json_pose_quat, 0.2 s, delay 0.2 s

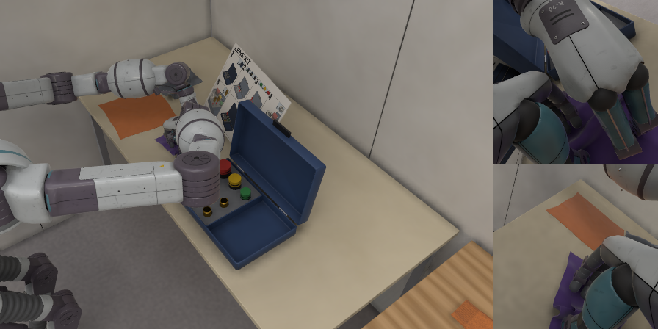R 711 20 21, 3 0 -100, 3 100 0, 37, tips 21 27 154, 30 84 154, 6 84 154. L 791 24 21, -3 0 -100, -2 100 0, 35, tips 21 -28 153, 30 -84 154, 6 -84 154. Base. Camera 62 -1129 1263, 46 53 -72, 77 -64 2
{"right": {"position": [0.711, 0.020, 0.021], "rotation": [0.014, 0.016, 1.000, -0.001], "gripper": 0.037, "thumb": [0.021, 0.027, 0.154], "index": [0.030, 0.084, 0.154], "middle": [0.006, 0.084, 0.154]}, "left": {"position": [0.791, 0.024, 0.021], "rotation": [0.015, 0.010, -1.000, 0.000], "gripper": 0.035, "thumb": [0.021, -0.028, 0.153], "index": [0.030, -0.084, 0.154], "middle": [0.006, -0.084, 0.154]}, "base": [0.000, 0.000, 0.000]}

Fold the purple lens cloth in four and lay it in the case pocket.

{"right": {"position": [0.710, 0.021, 0.016], "rotation": [0.013, 0.015, 1.000, 0.001], "gripper": 0.014, "thumb": [0.023, 0.049, 0.149], "index": [0.030, 0.073, 0.151], "middle": [0.006, 0.077, 0.153]}, "left": {"position": [0.792, 0.024, 0.015], "rotation": [0.017, 0.010, -1.000, 0.003], "gripper": 0.014, "thumb": [0.023, -0.048, 0.148], "index": [0.030, -0.072, 0.151], "middle": [0.006, -0.078, 0.152]}}
